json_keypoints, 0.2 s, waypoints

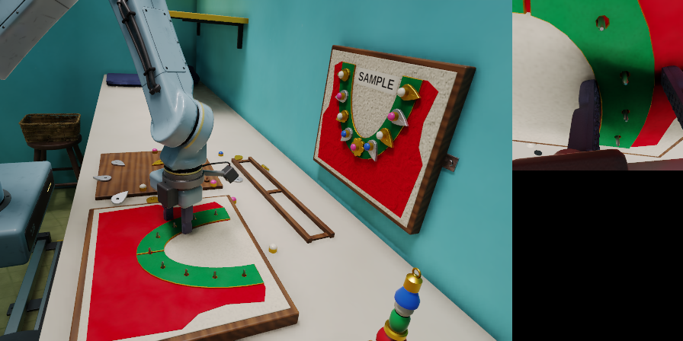R 456 -191 40, 2 0 -100, -44 90 -1, 47. Base. Camera 371 -696 385, 36 84 -41, 93 -36 8
{"arm": {"points": [454.1, -191.4, 159.8, 471.3, -221.2, 40.1, 441.6, -161.1, 39.6]}, "base": [0.0, 0.0, 0.000]}

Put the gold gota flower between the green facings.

{"arm": {"points": [453.8, -192.6, 160.0, 471.0, -221.4, 40.0, 441.9, -161.2, 40.0]}}
